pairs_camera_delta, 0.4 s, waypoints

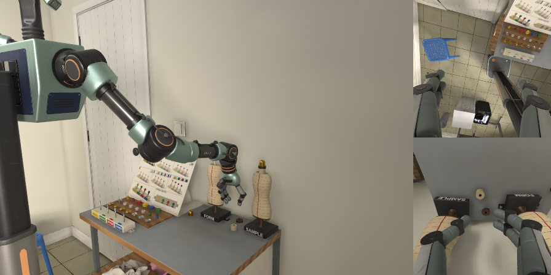R 114 270 1164, 15 92 37, -80 -10 59, 40, tips 0 -29 145, 12 28 146, -12 27 147. L -737 -169 1355, 2 99 16, 87 7 -50, 126, tips 0 75 145, 12 -74 147, -12 -74 147. Base. Camera 591, -2 -99 -16

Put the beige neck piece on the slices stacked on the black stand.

R: position x=+2 y=+7 z=-1 rotation rx=-0.7 ry=-2.0 rz=-0.5 grip=+1 thumb thumb_x=+0 thumb_y=+0 thumb_z=+1 index index_x=+0 index_y=+0 index_z=+0 middle middle_x=+0 middle_y=+0 middle_z=+0 | L: position x=+0 y=+0 z=+0 | base forward=+0 left=+0 turn_left=+0.0
